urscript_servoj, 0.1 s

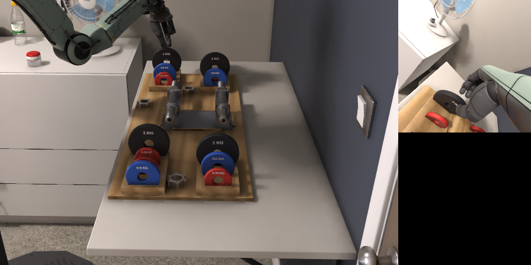R joints -15 25 92 15 -80 -45, 690 217 140, 22 -14 -97, 54 84 0, 28, tips 20 32 148, 31 79 150, 8 80 149, -14 48 79. Torso joints 787. Base. Camera -144 -1385 738, 46 75 -48, 85 -52 1
servoj([-0.2605, 0.4340, 1.6008, 0.2597, -1.3955, -0.7906])
rq_move(192)
set_thumb([0.020, 0.032, 0.148])
set_index([0.031, 0.079, 0.150])
set_middle([0.008, 0.080, 0.149])
set_ring([-0.014, 0.048, 0.079])
set_torso([0.787])
set_base([0.000, 0.000, 0.0000])

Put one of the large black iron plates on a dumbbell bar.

servoj([-0.2574, 0.4168, 1.5655, 0.2663, -1.3428, -0.8046])
rq_move(188)
set_thumb([0.019, 0.031, 0.148])
set_index([0.031, 0.081, 0.150])
set_middle([0.008, 0.081, 0.149])
set_ring([-0.013, 0.048, 0.079])
set_base([0.000, 0.000, 0.0005])
